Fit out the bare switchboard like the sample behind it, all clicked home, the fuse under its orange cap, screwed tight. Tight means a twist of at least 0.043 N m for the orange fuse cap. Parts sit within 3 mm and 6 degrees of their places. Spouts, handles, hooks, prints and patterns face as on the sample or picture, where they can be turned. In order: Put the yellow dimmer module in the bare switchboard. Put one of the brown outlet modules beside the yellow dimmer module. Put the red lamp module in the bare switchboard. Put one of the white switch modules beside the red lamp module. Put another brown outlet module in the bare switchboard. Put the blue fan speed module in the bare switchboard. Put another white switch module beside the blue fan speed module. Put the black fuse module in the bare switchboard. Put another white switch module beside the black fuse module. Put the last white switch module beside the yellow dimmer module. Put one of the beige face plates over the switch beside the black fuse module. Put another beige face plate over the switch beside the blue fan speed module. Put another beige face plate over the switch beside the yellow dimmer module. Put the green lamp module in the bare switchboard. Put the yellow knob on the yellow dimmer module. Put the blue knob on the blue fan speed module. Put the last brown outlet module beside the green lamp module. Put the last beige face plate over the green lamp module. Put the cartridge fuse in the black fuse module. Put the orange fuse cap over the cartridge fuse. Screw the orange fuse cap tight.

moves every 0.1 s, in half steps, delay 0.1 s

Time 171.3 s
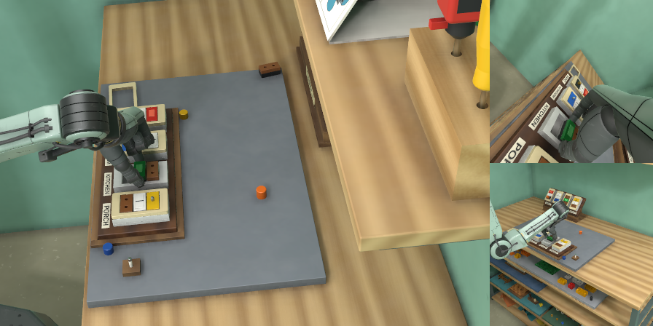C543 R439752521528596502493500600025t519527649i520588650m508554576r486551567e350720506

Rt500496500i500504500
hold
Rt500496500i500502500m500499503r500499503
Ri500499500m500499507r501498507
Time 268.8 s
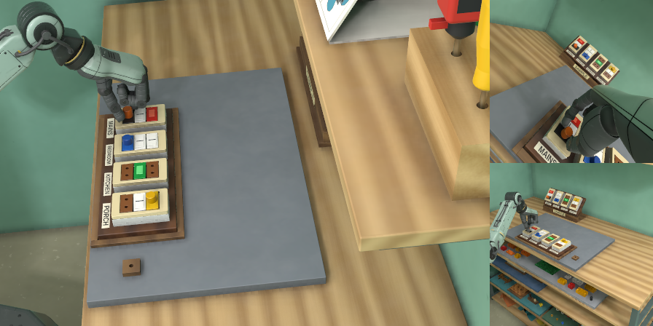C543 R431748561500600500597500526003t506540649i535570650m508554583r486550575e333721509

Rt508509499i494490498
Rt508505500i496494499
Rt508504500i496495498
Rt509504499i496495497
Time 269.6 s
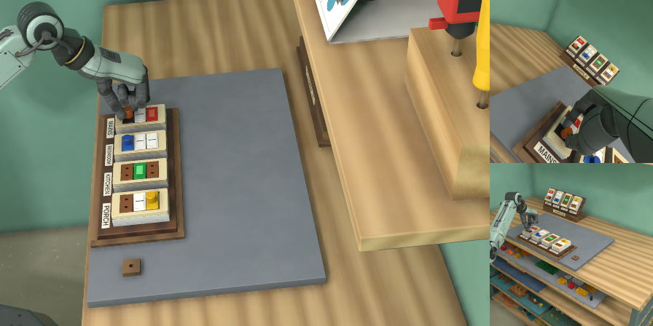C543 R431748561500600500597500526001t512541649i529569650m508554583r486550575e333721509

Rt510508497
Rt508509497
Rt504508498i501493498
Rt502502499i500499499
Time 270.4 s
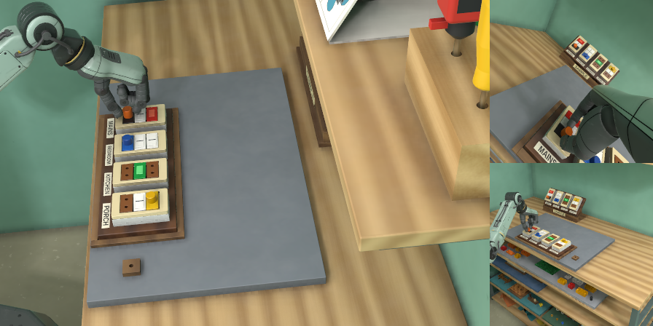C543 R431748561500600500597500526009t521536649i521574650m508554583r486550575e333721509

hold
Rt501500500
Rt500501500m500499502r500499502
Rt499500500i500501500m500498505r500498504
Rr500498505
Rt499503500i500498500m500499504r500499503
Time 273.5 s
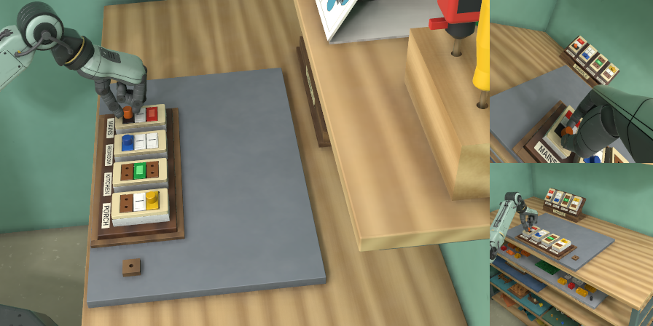C543 R431748561500600500597500526005t519539649i521572650m508553576r486551567e333721509

Rt495497500i505504500m500500504r500499503
Rt489501500i510499500r500500503
Rt486506500i513494500m500500503
Rt488508500i510493500r500500502
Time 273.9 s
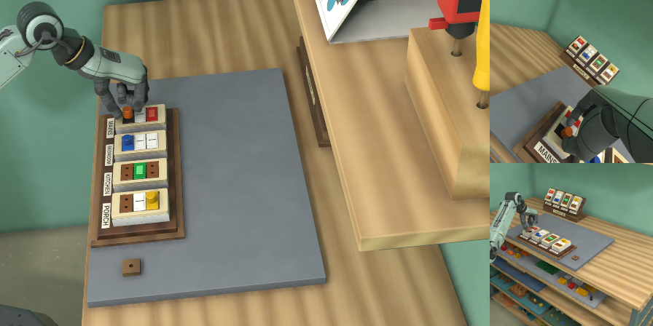C543 R431748561500600500597500526010t515535649i526576650m508553581r486550571e333721509

Rt496508500i504493500m500500502
Rt504509500i498492499
Rt508510499i495490498r500500501
Rt508506500i495493498m500500501
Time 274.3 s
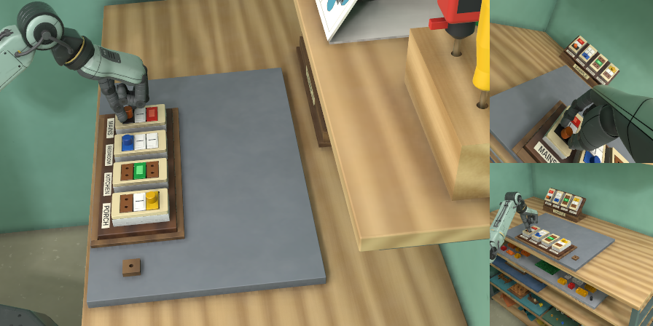C543 R431748561500600500597500526000t505545649i535567650m508553583r486550573e333721509

Rt508504499
Ri496495498
Rt509503499i496495498r500500501
Rt510504498i495495497m500500501
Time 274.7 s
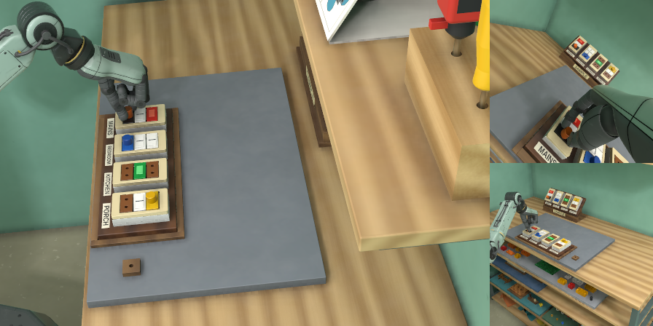C543 R431748561500600500597500525000t508545649i532567651m508553584r486550574e333721509

Rt511505498i494495497
Rt510506498i494494497
Rt510507498i495493497
hold
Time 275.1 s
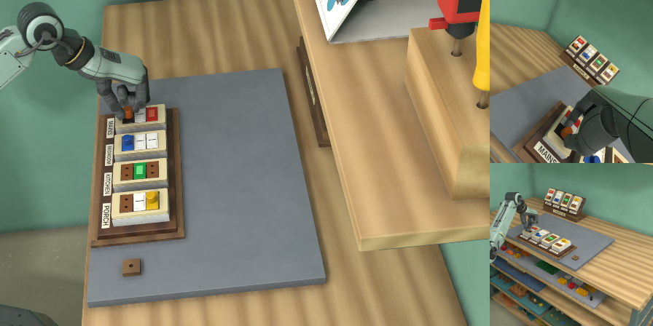C543 R431748561500600500597500525003t515540649i525571650m508553585r486550574e333721509

Rt504499500i498501500
Rt503497500i499504500
Rt502496500i499505500
Rt498497500i501504500
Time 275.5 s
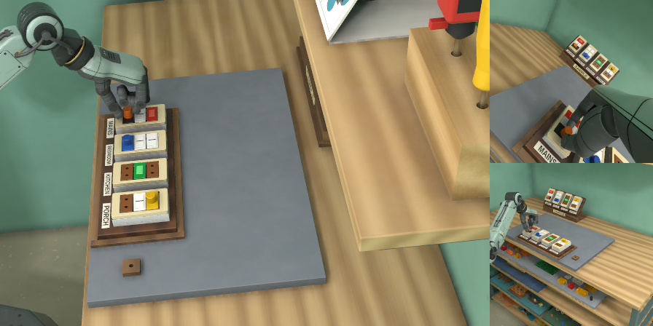C543 R431748561500600500597500526007t519538649i521573650m508553585r486550574e333721509

Rt491500500i507501500
Rt486504500i513496500
Rt486508500i514492500
Rt492508499i508492499
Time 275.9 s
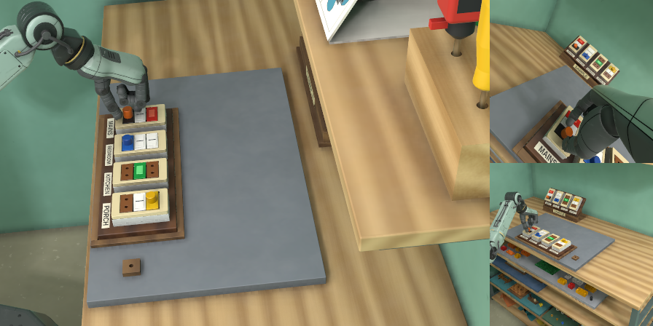C543 R431748561500600500597500526009t512536650i528576650m508553585r486550574e333721509

Rt500509499i501491499
Rt506510499i495491498
Rt508509499i495491498
Rt508504500i496495499
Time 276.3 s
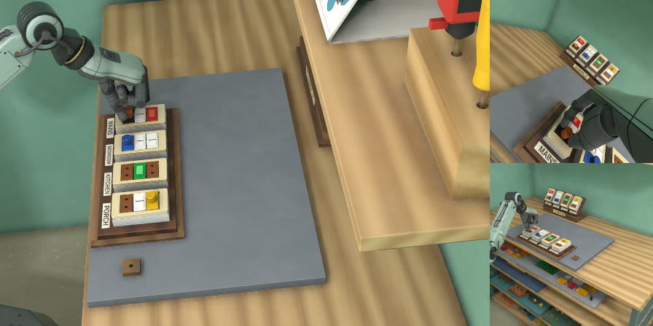C543 R431748561500600500597500526000t506546649i535566650m508553585r486550574e333721509

Ri496495498
Rt508503499i495496498
Rt509504498i495496497
Rt510505498i494495497
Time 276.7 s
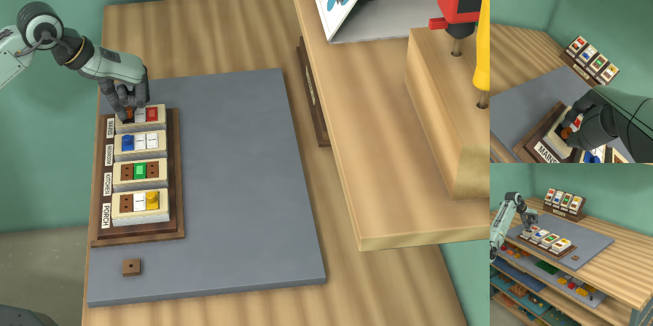C543 R431748561500600500597500526000t509544649i531568651m508553585r486550574e333721509

Rt510506498i494494497
Rt510507498i494494498
Rt510508498
hold
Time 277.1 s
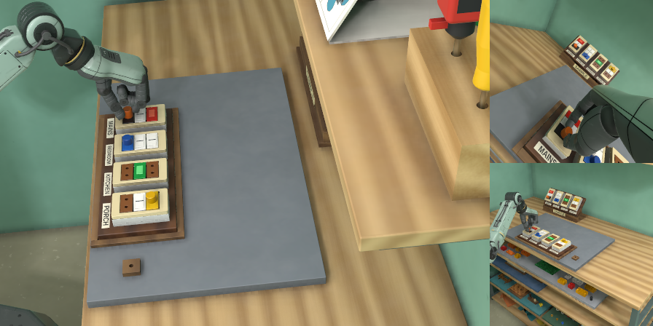C543 R431748561500600500597500525003t516540649i523571650m508553585r486550574e333721509

Rt503498500i499502500
Rt501495500i499505500
Rt499495499i500505499
Rt494498500i505502500
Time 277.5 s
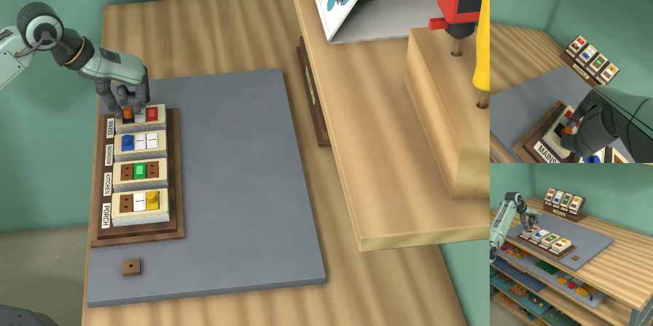C543 R431748561500600500597500525007t520537650i521574650m508553585r486550574e333721509

Rt488503500i511498500
Rt485507500i514494500
Rt489509500i511492500
Rt497509499i504492499
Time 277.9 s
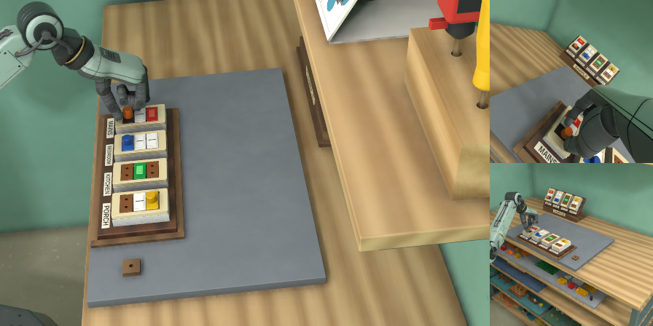C543 R431748561500600500597500526007t509537650i531574650m508553585r486550574e333721509

Rt504509499i497491498
Rt508509499i494490498
Rt508504500i495494499
hold
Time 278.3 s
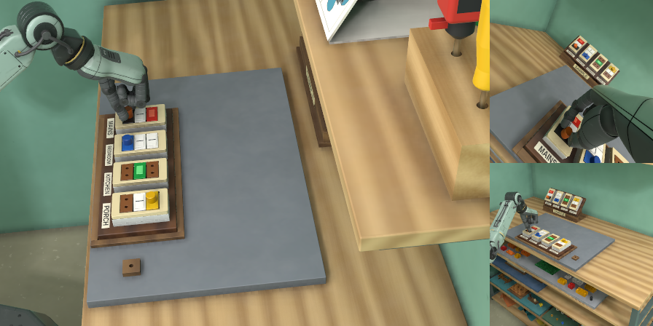C543 R431748561500600500597500526000t506546649i534566650m508553585r486550574e333721509

Rt508504499i496495497
Rt509504498i495495497
Rt510504498i494495497
Rt511505498i494495497
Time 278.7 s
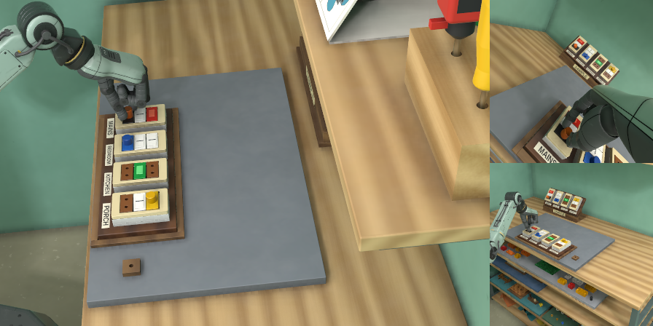C543 R431748561500600500597500526000t509544649i530568650m508553585r486550574e333721509

Rt511506498i495494497
Rt511507498i496493498
Rt511507498i498493498
Rt508498500i498502500
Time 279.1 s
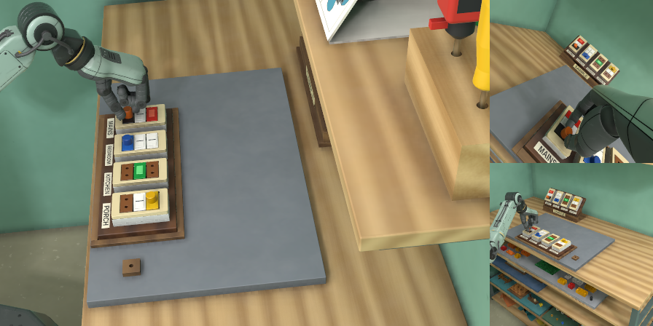C543 R431748561500600500597500526002t513541648i523571650m508553585r486550574e333721509

Rt507495500i499505500
Rt505495500i499506500
Rt498497500i503503500
Rt490500500i509500500
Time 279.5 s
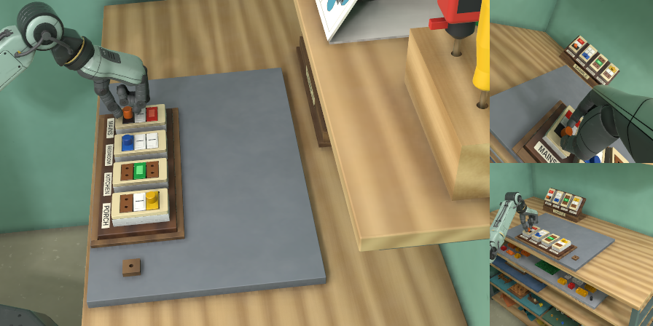C543 R431748561500600500597500526009t521536649i521575650m508553585r486550574e333721509

Rt485505500i513495500
Rt486508500i512492500
Rt493509500i506492499
Rt501509500i499491499
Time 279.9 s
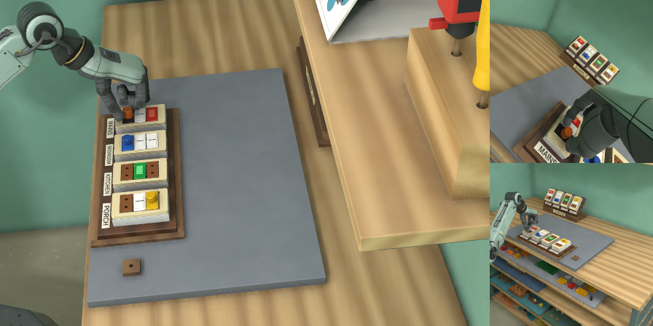C543 R431748561500600500597500526005t506539649i534572650m508553585r486550574e333721509

Rt507510499i495491498
Rt509506500
Rt508504500i496495498
Rt508503500i496495498
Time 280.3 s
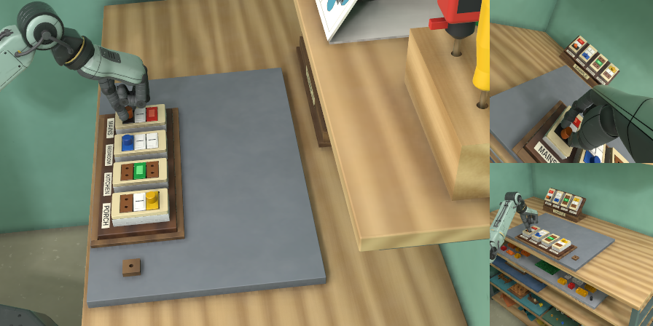C543 R431748561500600500597500526000t507546649i533566650m508553585r486550574e333721509

Rt509504499i496495498
Rt510504499i495495498
Rt511504498i494495497
Rt513504498i494495497
Rt513505498i494494497
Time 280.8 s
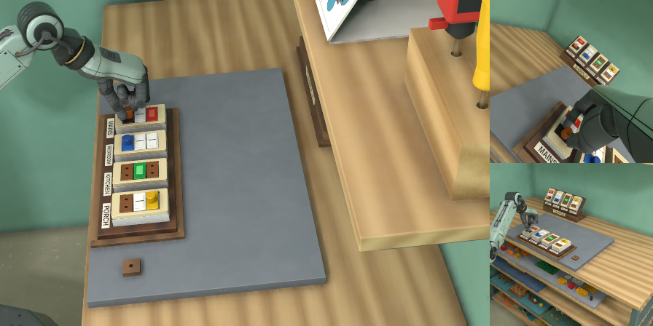C543 R431748561500600500597500526000t509543649i528569650m508553585r486550574e333721509

Rt513506499
Rt510497501i497502500
Rt508495501i499505501
Rt507493501i499507501
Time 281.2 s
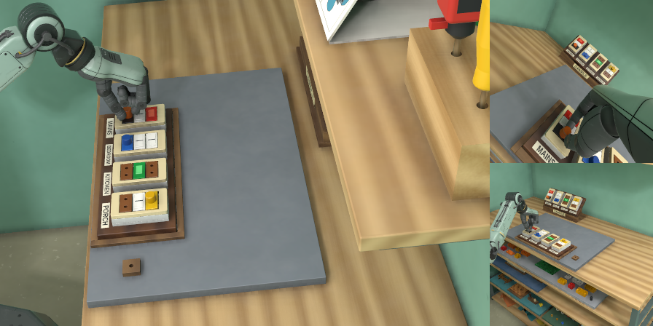C543 R431748560500600500597500526002t514541648i521570650m508553585r486550574e333721509

Rt501496500i501505500
Rt493499500i506501500
Rt487504500i512497500
Rt485508500i514493500
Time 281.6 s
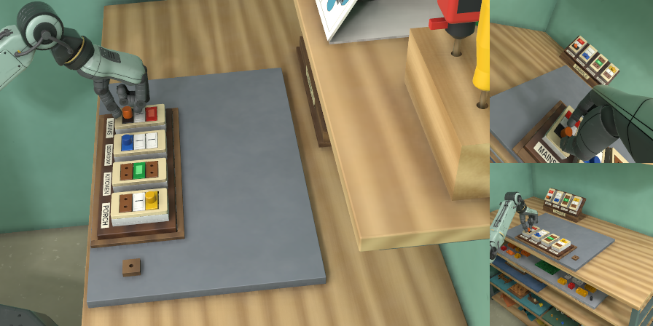C543 R431748561500600500597500526011t518535649i523577650m508553585r486550574e333721509

Rt490509500i509492500
Rt498509499i502492499
Rt506510499i496491498
Rt509509499i495491497
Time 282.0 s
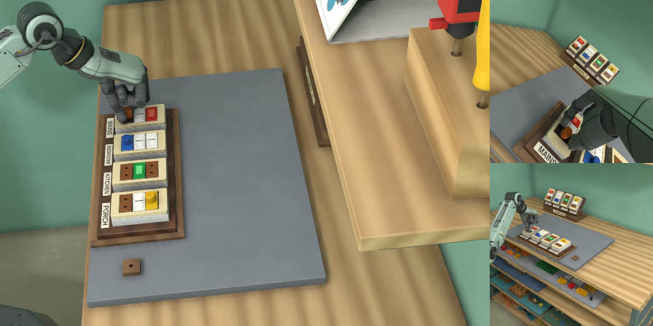C543 R431748561500600500597500526000t504543649i536568650m508553585r486550574e333721509

Rt508504500i496494498
Rt508503500i496495498
Rt508503499i495495498
Rt510503499i495495498
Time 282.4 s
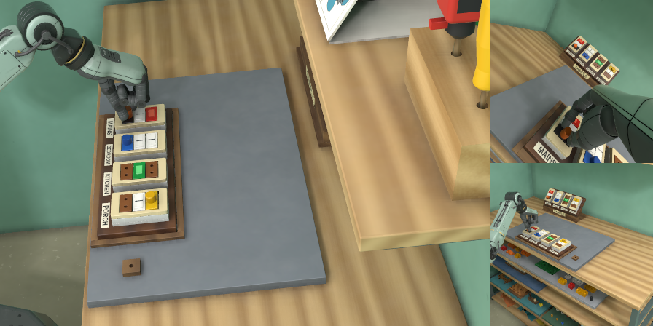C543 R431748561500600500597500526000t507546649i532567650m508553585r486550574e333721509

Rt511503499i495495498
Rt512503499i494495498
Rt513504498i494495497
Rt514505498
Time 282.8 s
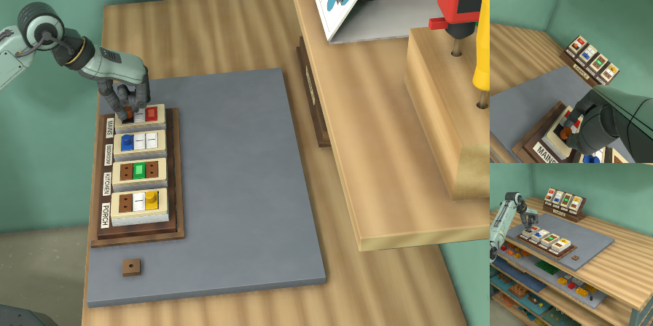C543 R431748561500600500597500526000t510544648i526570650m508553585r486550574e333721509

Ri498494498
Rt509504500i500495499
Rt508498501i499501500
Rt508492501i499506500
Ri499507500
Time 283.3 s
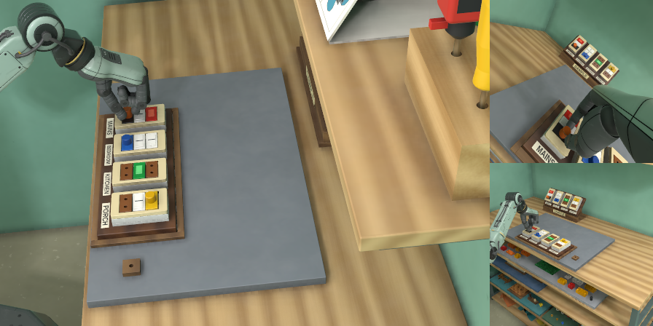C543 R431748560500600500597500525001t513542648i522570650m508553585r486550574e333721509

Rt504496500
hold
Rt499499500i501501500
Rt500501500i500499500
